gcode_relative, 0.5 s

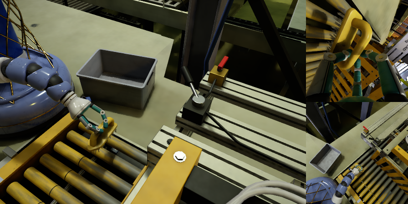R 694 -68 262, 81 5 -59, 59 4 81, 19, tips 0 -20 147, 13 9 146, -14 9 145. Camera 1136 -443 935, -36 63 -69, 86 52 2

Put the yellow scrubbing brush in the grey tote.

G91 G1 X-39.3 Y110.2 Z30.3 A-0.1 B0.4 C9.0 S4.3
